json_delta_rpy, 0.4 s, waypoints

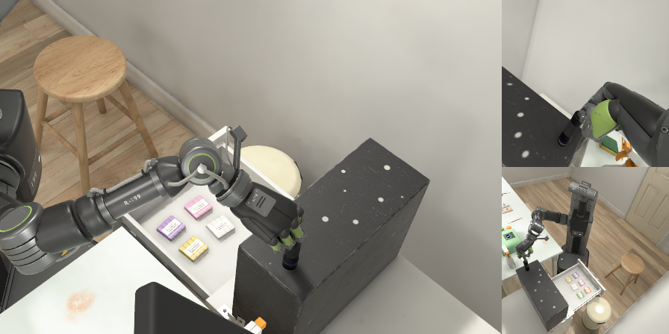R 639 -278 521, 38 7 -92, 77 -58 27, 0, tips 23 45 77, 21 53 110, 6 50 71, -12 46 64, -27 44 58. Camera 496 -925 1497, 6 63 -78, 100 -1 7

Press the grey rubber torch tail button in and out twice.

{"arm": {"position": {"x": 0.3, "y": 0.4, "z": 3.4}, "rotation": {"roll": 0.1, "pitch": 0.2, "yaw": 0.0}, "thumb": {"thumb_x": 0.1, "thumb_y": 1.2, "thumb_z": -1.0}, "index": {"index_x": -0.4, "index_y": 0.1, "index_z": -0.1}, "middle": {"middle_x": -0.1, "middle_y": 0.3, "middle_z": 0.1}, "ring": {"ring_x": 0.0, "ring_y": -0.2, "ring_z": 0.0}, "little": {"little_x": 0.1, "little_y": 0.0, "little_z": -0.1}}}
